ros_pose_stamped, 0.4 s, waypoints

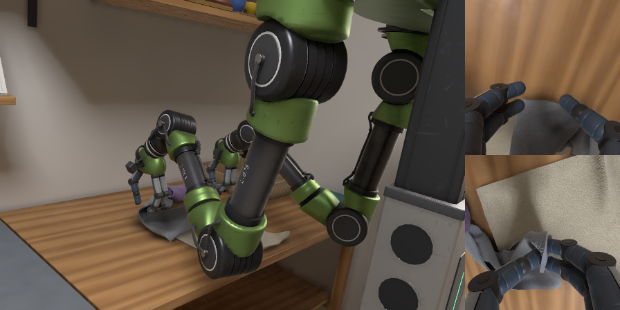R 517 -123 137, 21 -1 -98, -98 4 -21, 0, tips 0 -7 143, 12 9 145, -12 8 144. L 544 115 123, 4 0 -100, 99 14 4, 39, tips 0 28 145, 12 -28 146, -12 -28 146. Base. Camera -285 772 533, 63 -74 -23, -74 -66 13
right_pose: {position: {x: 0.5172, y: -0.1235, z: 0.1369}, orientation: {x: -0.689, y: 0.717, z: -0.076, w: 0.073}}
right_gripper: {position: 0.0000}
right_thumb: {thumb_x: 0.0000, thumb_y: -0.0067, thumb_z: 0.1426}
right_index: {index_x: 0.0115, index_y: 0.0093, index_z: 0.1447}
right_middle: {middle_x: -0.0115, middle_y: 0.0078, middle_z: 0.1444}
left_pose: {position: {x: 0.5438, y: 0.1152, z: 0.1226}, orientation: {x: 0.656, y: 0.755, z: 0.011, w: 0.016}}
left_gripper: {position: 0.0389}
left_thumb: {thumb_x: 0.0000, thumb_y: 0.0282, thumb_z: 0.1450}
left_index: {index_x: 0.0115, index_y: -0.0276, index_z: 0.1463}
left_middle: {middle_x: -0.0115, middle_y: -0.0279, middle_z: 0.1464}
base: {forward: 0.0000, left: 0.0000, turn_left: 0.000}

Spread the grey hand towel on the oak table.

right_pose: {position: {x: 0.5176, y: -0.1251, z: 0.1345}, orientation: {x: -0.689, y: 0.717, z: -0.072, w: 0.071}}
right_thumb: {thumb_x: 0.0000, thumb_y: 0.0112, thumb_z: 0.1324}
right_index: {index_x: 0.0115, index_y: -0.0060, index_z: 0.1381}
right_middle: {middle_x: -0.0115, middle_y: -0.0061, middle_z: 0.1377}
left_pose: {position: {x: 0.5365, y: 0.1010, z: 0.1139}, orientation: {x: 0.669, y: 0.743, z: 0.009, w: 0.012}}
left_gripper: {position: 0.0413}
left_thumb: {thumb_x: 0.0000, thumb_y: 0.0302, thumb_z: 0.1450}
left_index: {index_x: 0.0115, index_y: -0.0280, index_z: 0.1463}
left_middle: {middle_x: -0.0115, middle_y: -0.0282, middle_z: 0.1464}
